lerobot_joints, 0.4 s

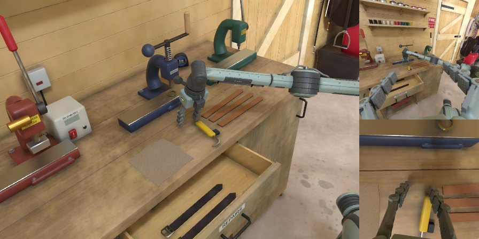R joints 91 15 -58 26 -138 95 63, 798 -337 912, 19 -31 -93, -85 -53 0, 52. L joints 67 51 1 108 -59 83 7, 438 195 1271, 30 -94 -15, -92 -33 23, 116. Torso joints 290. Camera 759 575 1582, 6 -80 -59, -100 -2 -8
{"right_j1.pos": 91.1, "right_j2.pos": 14.9, "right_j3.pos": -58.5, "right_j4.pos": 25.7, "right_j5.pos": -138.0, "right_j6.pos": 94.9, "right_j7.pos": 62.6, "right_grip.pos": 45, "left_j1.pos": 67.1, "left_j2.pos": 50.8, "left_j3.pos": 1.2, "left_j4.pos": 107.6, "left_j5.pos": -59.3, "left_j6.pos": 83.2, "left_j7.pos": 7.2, "left_grip.pos": 100, "t1.pos": 290.3}

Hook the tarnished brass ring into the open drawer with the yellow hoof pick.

{"right_j1.pos": 88.6, "right_j2.pos": 21.0, "right_j3.pos": -56.1, "right_j4.pos": 41.2, "right_j5.pos": -134.6, "right_j6.pos": 103.7, "right_j7.pos": 67.6, "right_grip.pos": 49, "left_j1.pos": 67.1, "left_j2.pos": 50.8, "left_j3.pos": 1.2, "left_j4.pos": 107.6, "left_j5.pos": -59.3, "left_j6.pos": 83.2, "left_j7.pos": 7.2, "left_grip.pos": 100, "t1.pos": 290.3}
